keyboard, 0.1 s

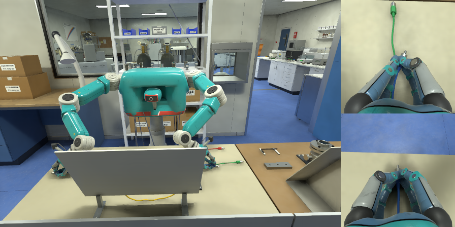R -561 563 726, -73 68 -5, 44 53 72, 4, tips 0 -3 121, 6 0 123, 0 14 121, -14 0 121. L 197 561 764, 72 69 4, 53 -51 -68, 1, tips 0 7 124, 5 0 128, 0 -7 128, -20 0 123. Base. Camera 582, -1 36 93, 100 2 0

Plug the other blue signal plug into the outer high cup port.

R> x4 thumb 0 1 -1 index 0 0 -2 middle 0 0 -1 ring 0 0 -1 L> x1
